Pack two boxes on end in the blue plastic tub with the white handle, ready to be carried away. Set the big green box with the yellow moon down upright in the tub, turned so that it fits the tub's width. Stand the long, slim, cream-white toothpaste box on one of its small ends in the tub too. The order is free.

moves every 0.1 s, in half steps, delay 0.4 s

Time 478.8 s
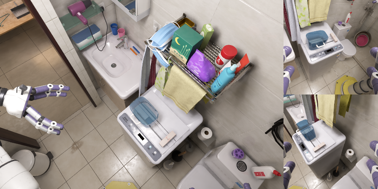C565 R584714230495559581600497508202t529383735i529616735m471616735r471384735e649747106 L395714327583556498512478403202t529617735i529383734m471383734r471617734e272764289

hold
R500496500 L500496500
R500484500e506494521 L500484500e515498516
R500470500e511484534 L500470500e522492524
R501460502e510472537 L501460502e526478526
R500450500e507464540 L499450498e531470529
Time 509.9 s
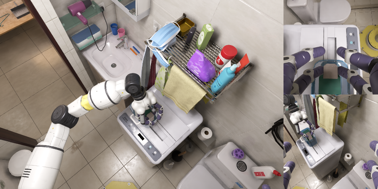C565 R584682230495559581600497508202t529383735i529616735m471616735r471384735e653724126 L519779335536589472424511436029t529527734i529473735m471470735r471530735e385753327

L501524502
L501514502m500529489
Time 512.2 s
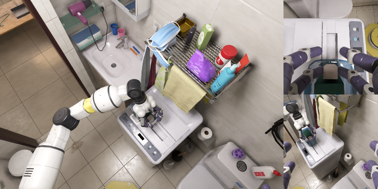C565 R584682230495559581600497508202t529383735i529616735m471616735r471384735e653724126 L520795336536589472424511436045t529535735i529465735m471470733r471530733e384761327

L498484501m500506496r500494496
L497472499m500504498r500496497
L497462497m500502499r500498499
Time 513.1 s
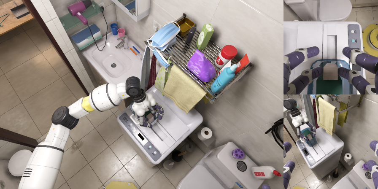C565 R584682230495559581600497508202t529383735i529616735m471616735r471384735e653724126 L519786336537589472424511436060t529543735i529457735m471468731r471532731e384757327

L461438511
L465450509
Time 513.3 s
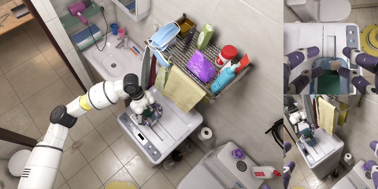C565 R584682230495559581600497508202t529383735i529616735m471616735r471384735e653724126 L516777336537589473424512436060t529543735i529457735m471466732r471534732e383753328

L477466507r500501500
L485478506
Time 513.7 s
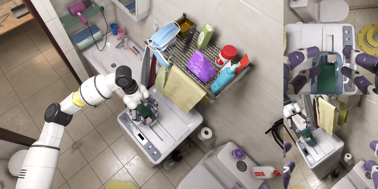C565 R584682230495559581600497508202t529383735i529616735m471616735r471384735e653724126 L507763339537589473424512436060t529543735i529457735m471458734r471542734e379745329

hold
L500500500
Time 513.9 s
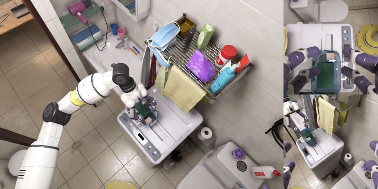C565 R584682230495559581600497508202t529383735i529616735m471616735r471384735e653724126 L505759339537589473424512436060t529543735i529457735m471458734r471542734e377743329

hold
hold
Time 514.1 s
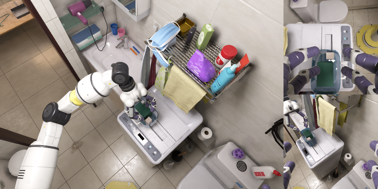C565 R584682230495559581600497508202t529383735i529616735m471616735r471384735e653724126 L504758339537589472424512436060t529543735i529457735m471458734r471542734e377742329

hold
hold
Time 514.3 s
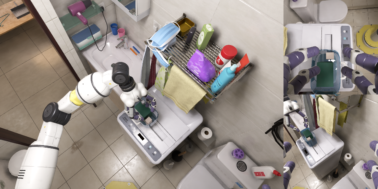C565 R584682230495559581600497508202t529383735i529616735m471616735r471384735e653724126 L504759339536589472424511436060t529543735i529457735m471458734r471542734e377742329

hold
hold
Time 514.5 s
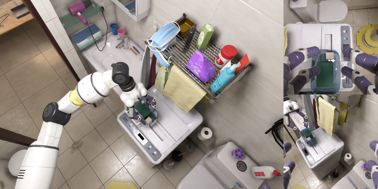C565 R584682230495559581600497508202t529383735i529616735m471616735r471384735e653724126 L504758339536589472424511436060t529543735i529457735m471458734r471542734e377742329

hold
hold
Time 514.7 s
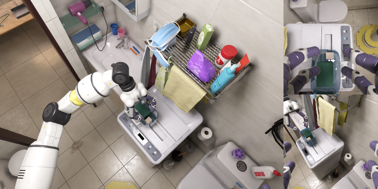C565 R584682230495559581600497508202t529383735i529616735m471616735r471384735e653724126 L504758339536589472424511436060t529543735i529457735m471458734r471542734e377742329

hold
hold
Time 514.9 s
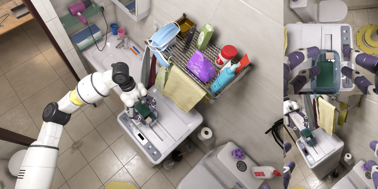C565 R584682230495559581600497508202t529383735i529616735m471616735r471384735e653724126 L504758339536589472424511436060t529543735i529457735m471458734r471542734e377742329

done
